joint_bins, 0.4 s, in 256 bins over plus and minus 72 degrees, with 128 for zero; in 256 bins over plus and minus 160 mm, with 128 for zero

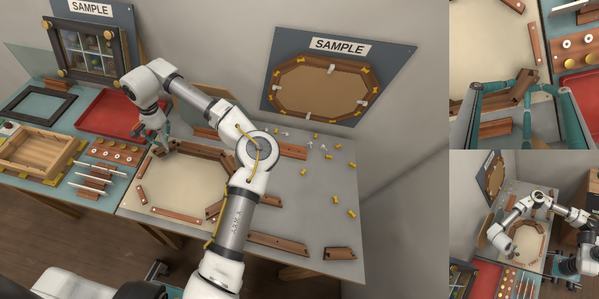R joints 117 11 -87 78 -80 97 -159, 576 95 898, 1 0 -100, 69 72 0, 21, tips 0 -25 199, 5 12 195, -5 12 195. Torso joints 170. Base. Camera 186 -238 1583, 53 13 -84, 25 -97 1

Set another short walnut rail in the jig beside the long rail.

126 128 127 129 126 126 128 9 128 128 128 128 128 128 128 128 128 128 128 128 128
